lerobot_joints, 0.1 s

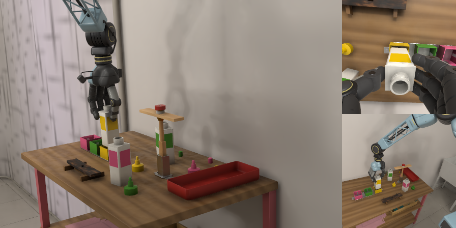R joints -22 48 17 87 -17 46 -53, 700 421 167, 2 2 -100, -15 99 2, 44, tips 0 -33 175, 30 31 178, 0 34 178, -30 32 178. Torso joints 582. Camera 165 -1229 516, 42 88 -21, 90 -44 -5
{"j1.pos": -22.0, "j2.pos": 48.2, "j3.pos": 17.2, "j4.pos": 86.7, "j5.pos": -17.4, "j6.pos": 45.7, "j7.pos": -52.9, "grip.pos": 29, "thumb_x.pos": 0.0, "thumb_y.pos": -33.4, "thumb_z.pos": 175.0, "index_x.pos": 30.3, "index_y.pos": 31.4, "index_z.pos": 178.0, "middle_x.pos": 0.0, "middle_y.pos": 33.6, "middle_z.pos": 178.2, "ring_x.pos": -30.3, "ring_y.pos": 31.8, "ring_z.pos": 178.0, "t1.pos": 581.6}

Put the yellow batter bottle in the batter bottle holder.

{"j1.pos": -22.1, "j2.pos": 49.3, "j3.pos": 16.9, "j4.pos": 86.8, "j5.pos": -17.7, "j6.pos": 44.5, "j7.pos": -52.7, "grip.pos": 19, "thumb_x.pos": 0.0, "thumb_y.pos": -5.1, "thumb_z.pos": 164.6, "index_x.pos": 30.3, "index_y.pos": 17.5, "index_z.pos": 174.0, "middle_x.pos": 0.0, "middle_y.pos": 16.5, "middle_z.pos": 174.2, "ring_x.pos": -30.3, "ring_y.pos": 16.8, "ring_z.pos": 174.0, "t1.pos": 581.6}
